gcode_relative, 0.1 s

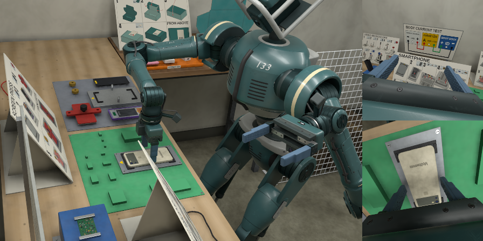R 415 -99 35, 0 0 -100, 23 97 0, 81. L 433 384 356, 99 -3 -11, -4 -99 -13, 110. Base. Camera 1058 868 862, -53 -67 -51, -82 57 10

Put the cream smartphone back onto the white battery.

T1 G91 G1 X-7.2 Y-6.6 Z17.0 A0.0 B0.0 C0.0 S110.0
